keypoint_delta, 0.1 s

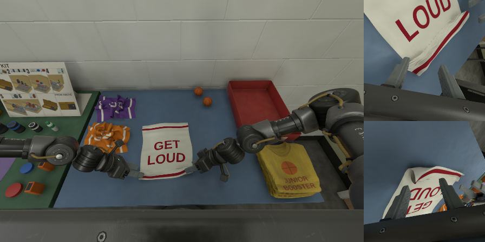R 42 655 220, -64 77 -2, -54 -47 -70, 54. L -191 655 200, 64 77 2, 58 -47 -66, 54. Base. Head 0 54. Camera 1509, 0 81 58, 100 0 0

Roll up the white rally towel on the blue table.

R516518499453463517499490483 L481518494503491483547463521 B500500500 E500500
